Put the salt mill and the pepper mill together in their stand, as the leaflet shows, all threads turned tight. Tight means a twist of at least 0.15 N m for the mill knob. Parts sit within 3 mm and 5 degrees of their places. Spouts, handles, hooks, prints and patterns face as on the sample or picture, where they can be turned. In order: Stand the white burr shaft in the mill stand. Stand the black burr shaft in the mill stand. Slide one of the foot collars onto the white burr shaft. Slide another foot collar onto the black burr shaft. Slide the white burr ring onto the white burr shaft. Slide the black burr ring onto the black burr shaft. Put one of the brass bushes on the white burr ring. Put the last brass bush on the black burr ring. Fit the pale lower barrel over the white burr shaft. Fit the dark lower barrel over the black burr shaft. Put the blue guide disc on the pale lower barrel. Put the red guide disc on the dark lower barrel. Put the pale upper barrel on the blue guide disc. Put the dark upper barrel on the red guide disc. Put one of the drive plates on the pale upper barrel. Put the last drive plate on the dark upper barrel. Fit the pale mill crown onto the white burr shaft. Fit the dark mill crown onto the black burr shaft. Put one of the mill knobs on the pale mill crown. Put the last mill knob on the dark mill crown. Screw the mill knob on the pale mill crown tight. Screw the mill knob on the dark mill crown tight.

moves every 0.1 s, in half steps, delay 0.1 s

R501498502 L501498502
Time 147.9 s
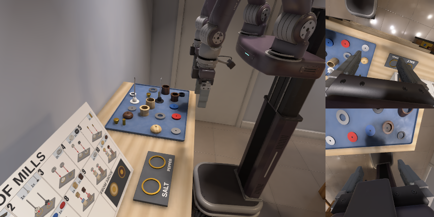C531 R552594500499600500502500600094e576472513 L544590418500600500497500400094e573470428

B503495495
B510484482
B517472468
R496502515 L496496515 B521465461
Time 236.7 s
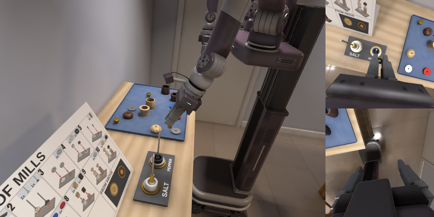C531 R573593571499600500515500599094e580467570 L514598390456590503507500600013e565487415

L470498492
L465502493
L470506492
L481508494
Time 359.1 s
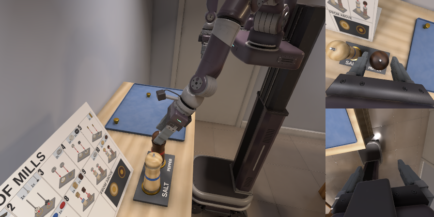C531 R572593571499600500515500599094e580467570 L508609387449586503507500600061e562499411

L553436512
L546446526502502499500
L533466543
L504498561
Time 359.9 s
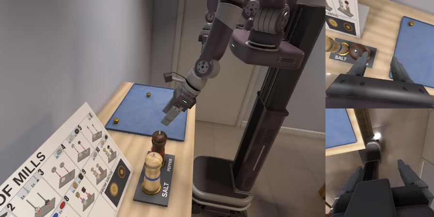C531 R573593571499600500515500599094e580467570 L508606408450586504508500600061e561493424

L438544569
L433542565
L431542564500500500478
L427538562
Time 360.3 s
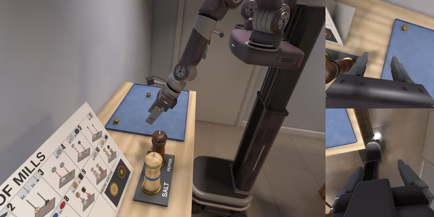C531 R573593571499600500515500599094e580467570 L493616422451587504508499600056e550504434

L425534561
L423534560
L421530559
L417528559
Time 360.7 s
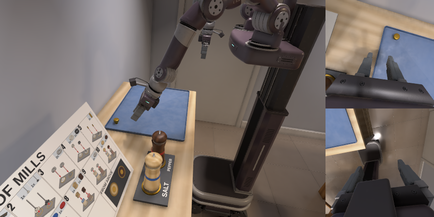C531 R573593571499600500515500599094e580467570 L477624436451587505508499600039e540514443

L417526557500500503500
L426522548
L436516541
L452508532
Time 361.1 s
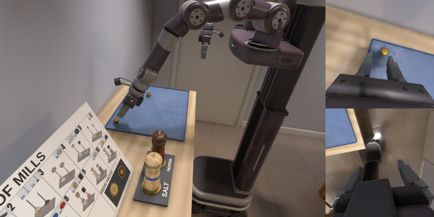C531 R572593571499600500515500599094e580467570 L461629447451587505508499600039e531523450

L466504522
L480500510
hold
hold
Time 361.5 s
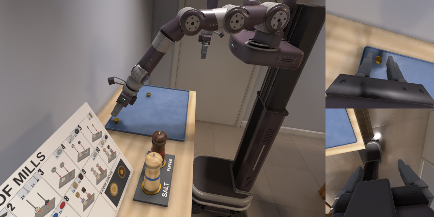C531 R573593571499600500515500599094e580467570 L456630450450587505508499600039e530527453

hold
L501518502
L501536502
L501548502
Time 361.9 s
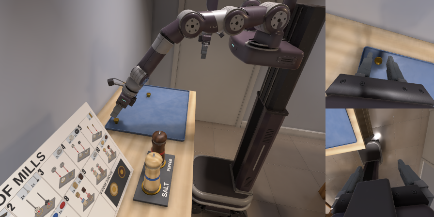C531 R573593572499600500515500599094e580467570 L456635450451587505508499600039e531532453

L500546500
L503532500
L503512500
Le494502499
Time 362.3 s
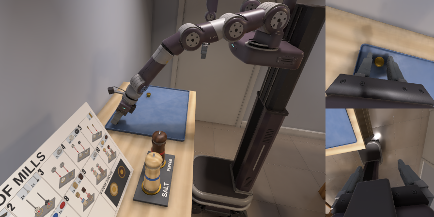C531 R573593571499600500515500599094e580467570 L456642450451587505508499600039e532541453

L503498500
hold
L503496500500500503461
hold
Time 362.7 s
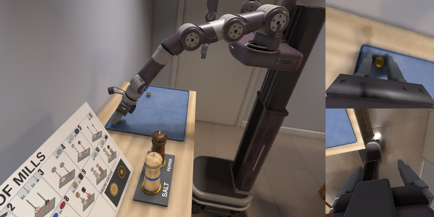C531 R573593571499600500515500599094e580467570 L456642450450587504508499600039e532541453

L503498500500500500500
hold
hold
hold
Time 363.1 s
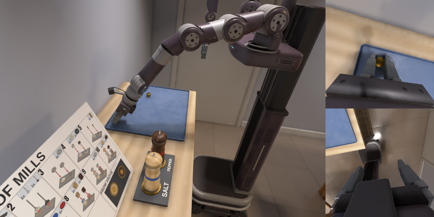C531 R573593571499600500515500599094e580467570 L456642450450586504508500600024e532542453

L513490493
L524482483
L535470470
L544460461
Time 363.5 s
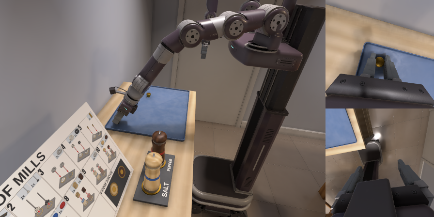C531 R573593572499600500515500599094e580467570 L459639446450586504508499600024e531535450

L550450457500498500500
L560442450499496498500
L565436446500494497500
L568432447502492499500
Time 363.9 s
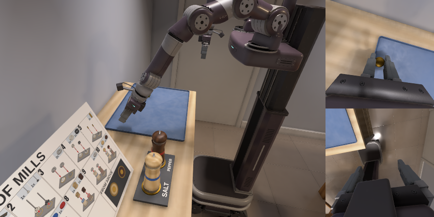C531 R573593571499600500515500599094e580467570 L470627435449586503505500600024e538520444

L569434448500490500500e539424472
L569436448499492498500e540428474
L568434447499492498500
L568438444500490497500
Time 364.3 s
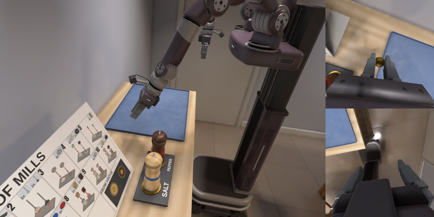C531 R573593571499600500515500599094e580467570 L484613423449586499498500600024e548505438

L567440440502490499500
L566446433500492500500
L561452427500492500500
L555460419499490498500
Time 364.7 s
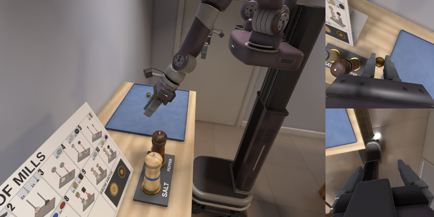C531 R573593571499600500515500599094e580467570 L498602409449586496491500600024e558493430

L548468409499490498500
L539480403500490500500
L532490401500490500500
L526496395500492500500
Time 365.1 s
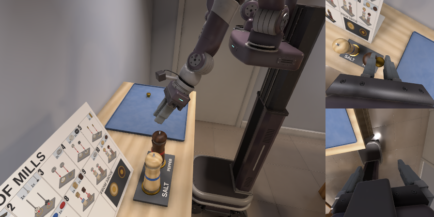C531 R573593571499600500515500599094e580467570 L505598391450586493485499599024e562489422

L518500398500494500500
L513504407498494501500
L508506425
L506502449
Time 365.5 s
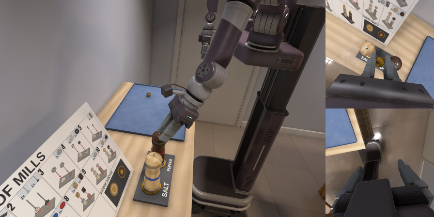C531 R573593571499600500515500599094e580467570 L509599370450586491481499598024e564493409

L503500470
L502498489
hold
hold
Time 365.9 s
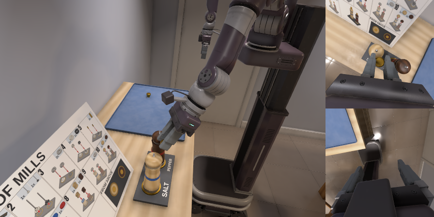C531 R573593571499600500515500599094e580467570 L509600364450586491481500598024e565497405

hold
hold
L488498494
L472498485
L467502482499500498500
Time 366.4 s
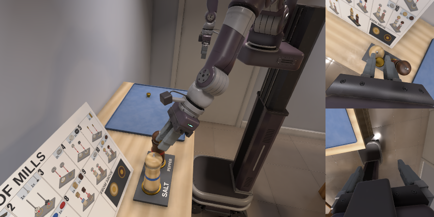C531 R573593571499600500515500599094e580467570 L506600362450586491481499598024e564499404

L473504483
L484506492
L496508498
L501508502
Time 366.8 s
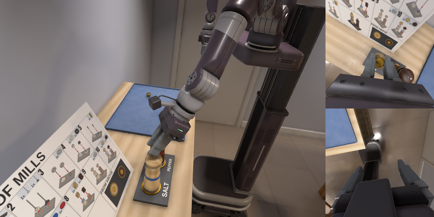C531 R573593571499600500515500599094e580467570 L502602360451587490481500598024e562503404

L504508502
L501504502
hold
L503498500
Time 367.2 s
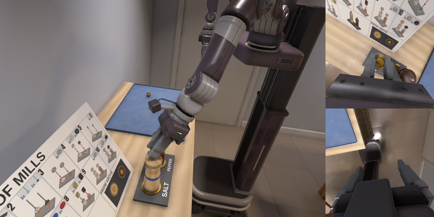C531 R573593571499600500515500599094e580467570 L501604360451587490481500598024e561505404

hold
hold
hold
L502498503500500500510
hold
